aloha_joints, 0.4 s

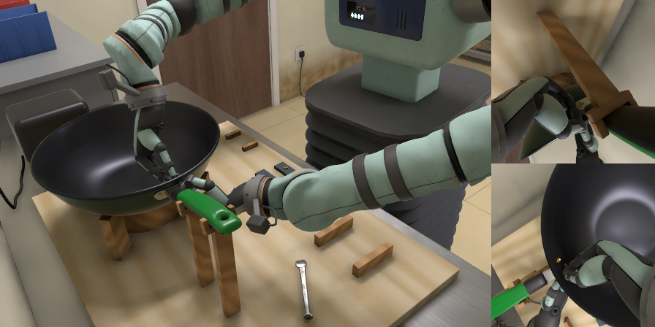R joints 72 36 -56 76 107 -83 153, 577 -18 1017, 1 88 -47, 26 -45 -85, 0, tips 11 39 103, 18 41 105, 3 40 104. L joints 71 44 -92 84 -110 -21 28, 577 -2 1004, 49 -75 44, -8 46 88, 1, tips 15 -29 90, 15 -48 92, 6 -37 62. Torso joints 300. Base. Camera 832 484 1397, -52 -65 -56, -75 66 -7
[1.245, 0.760, -1.602, 1.469, -1.914, -0.375, 0.495, 0.02, 0.015, -0.029, 0.090, 0.015, -0.048, 0.092, 0.006, -0.037, 0.062, 1.255, 0.630, -0.976, 1.324, 1.871, -1.447, 2.663, 0.00, 0.011, 0.039, 0.103, 0.018, 0.041, 0.105, 0.003, 0.040, 0.104, 0.300, 0.000, 0.000, 0.000]

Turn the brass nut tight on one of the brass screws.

[1.124, 0.730, -1.462, 1.455, -1.890, -0.357, 0.221, 0.01, 0.015, -0.030, 0.090, 0.016, -0.045, 0.091, 0.006, -0.037, 0.062, 1.255, 0.626, -0.977, 1.322, 1.868, -1.446, 2.664, 0.00, 0.014, 0.051, 0.098, 0.016, 0.032, 0.101, 0.004, 0.038, 0.103, 0.300, 0.000, 0.000, 0.000]
